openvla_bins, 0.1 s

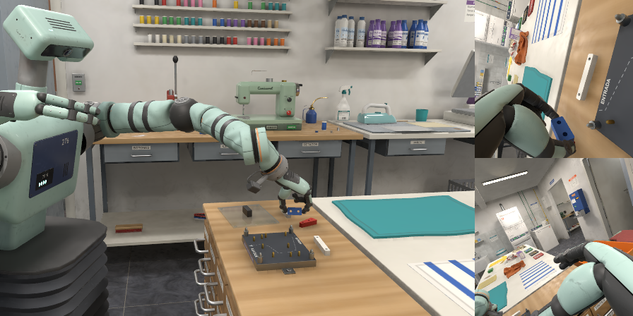R -247 -67 651, 64 15 75, 75 6 -66, 81, tips 13 -10 103, 18 89 104, 3 90 105. L 139 124 1019, 3 79 62, -100 -3 9, 20, tips 12 -16 105, 13 -60 105, 5 -37 60. Base. Camera 411, 2 -98 -22

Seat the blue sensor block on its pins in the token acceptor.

128 128 128 128 128 128 255 128 128 128 128 128 128 128 128 128 127 129 122 113 124 129 53 128 128 128 128 128 128 128 128 128 128 128 128
